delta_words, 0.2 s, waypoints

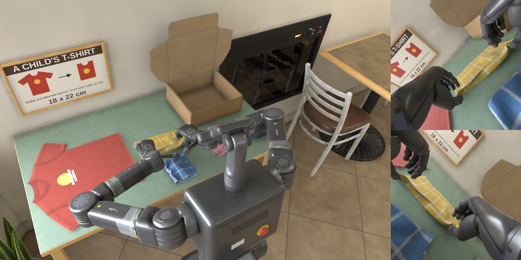R -16 1121 1038, -19 93 32, -63 -37 68, 24, tips 15 28 124, 21 66 125, 4 66 125, -13 67 122, -28 69 109. L -170 1121 948, -19 93 32, 26 36 -90, 22, tips 15 -28 125, 21 -65 126, 4 -65 126, -13 -66 122, -28 -68 110. Base. Camera 1157, 3 71 70, 100 -4 0

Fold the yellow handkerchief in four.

R right 1 up 10 near 2 tipnear 1 tipright 1 open 4t500498500i500501500m500501500r500501500l500501500 L up 9 near 1 tipnear 1 cw 2 open 3t500501500i500499500m500499500r500499500l501498500 B500500500
